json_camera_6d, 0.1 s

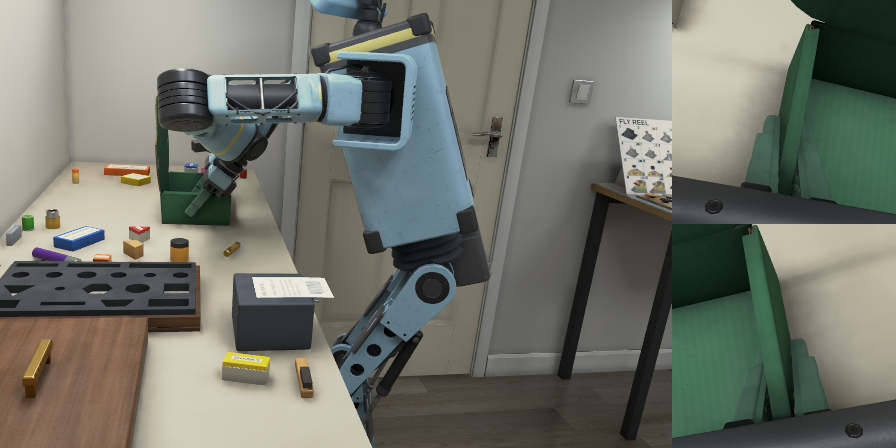R -377 -88 1637, -60 79 12, -19 -28 94, 13. L -337 -33 1418, -65 76 11, -19 -30 94, 9. Base. Camera 434, 9 -96 -28
{"right": {"position": [-0.377, -0.088, 1.637], "rotation": [-0.774, -0.546, -0.321, -0.189, -0.284, 0.940], "gripper": 0.013}, "left": {"position": [-0.337, -0.033, 1.418], "rotation": [-0.739, -0.585, -0.333, -0.189, -0.295, 0.937], "gripper": 0.009}, "base": [0.000, 0.000, 0.000]}

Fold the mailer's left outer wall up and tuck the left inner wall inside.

{"right": {"position": [-0.383, -0.068, 1.645], "rotation": [-0.753, -0.574, -0.321, -0.184, -0.284, 0.941], "gripper": 0.013}, "left": {"position": [-0.342, -0.022, 1.423], "rotation": [-0.748, -0.573, -0.334, -0.197, -0.288, 0.937], "gripper": 0.005}, "base": [0.000, 0.000, 0.000]}
